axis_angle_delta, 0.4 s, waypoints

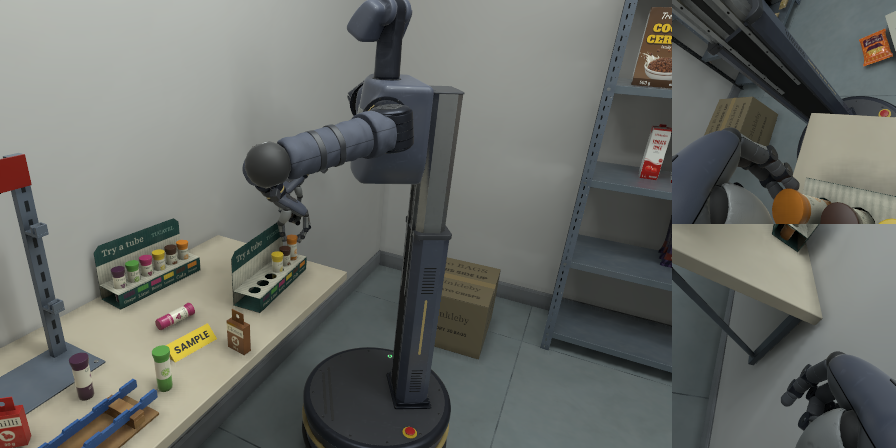R 321 -300 843, 0 0 -100, 83 57 0, 34, tips 15 13 124, 15 80 125, 7 43 75, -10 40 66, -21 39 59. L 304 82 912, 10 -4 -99, 96 27 8, 26, tips 15 -23 124, 24 -64 126, 6 -65 125, -10 -43 56, -22 -42 51. Base. Camera 285 1366 1502, -7 -92 -39, -100 7 4

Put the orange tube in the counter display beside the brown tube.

right position: 0.0 0.0 -0.1; rotation: 0.22 0.14 0.97 0.2; thumb: 0.0 0.0 0.0; index: 0.0 0.0 0.0; middle: 0.0 0.0 -0.1; ring: 0.0 0.0 0.0; little: 0.0 0.0 0.0
left position: 0.0 0.0 -2.1; rotation: -0.06 -0.76 0.65 0.8; gripper: 1.1; thumb: 0.1 -1.3 -0.3; index: -0.1 0.7 -0.2; middle: 0.0 0.5 -0.2; ring: 0.0 0.0 0.0; little: 0.1 0.1 0.0
base: 0.0 0.0 0.0
